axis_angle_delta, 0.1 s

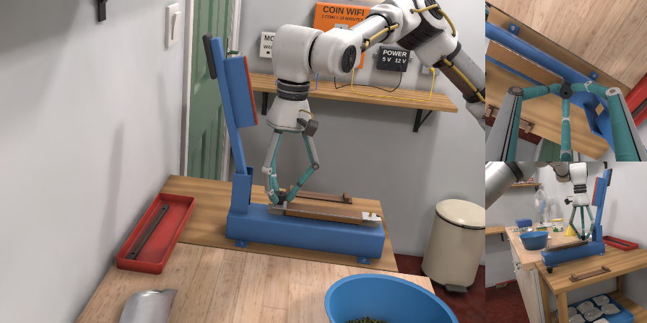R 591 175 95, 0 0 -100, 99 15 0, 19, tips 0 -16 199, 14 8 199, -14 7 199. Camera 439 1080 545, 23 -89 -39, -96 -28 8

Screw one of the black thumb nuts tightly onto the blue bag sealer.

position: 0.0 0.0 -0.1; rotation: 0.00 0.00 -1.00 39.0; gripper: 0.5; thumb: 0.0 0.9 -0.3; index: -1.1 -0.6 -0.4; middle: 0.9 -0.9 -0.4
